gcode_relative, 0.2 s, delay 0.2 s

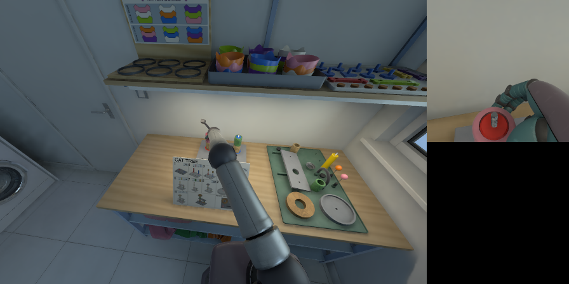R 829 285 160, 29 48 -83, 86 -50 1, 54, tips 15 12 124, 24 80 126, 6 81 125, -10 43 56, -22 42 51. Base. Camera 26 165 861, 72 8 -69, 11 -99 0

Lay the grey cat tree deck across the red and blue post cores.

G91 G1 X0.0 Y0.0 Z0.0 A0.0 B0.0 C0.0 S65.8
M100 (thumb) 0.0 1.1 0.0
M100 (ring) 0.0 -0.2 1.2
M100 (little) -0.4 0.2 1.2
